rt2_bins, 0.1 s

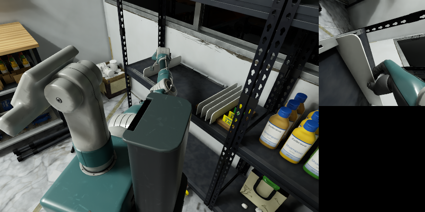R 204 -955 719, -22 -58 -78, 89 -46 9, 0, tips 15 39 124, 24 53 125, 7 53 125, -10 43 56, -22 42 51. Base. Camera -159 205 1360, 23 -73 -64, -95 -32 1

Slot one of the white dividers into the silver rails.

0 128 128 128 128 128 128 255 128 126 129 129 129 128 128 129 128 128 128 128 128 128 128 128 128 128
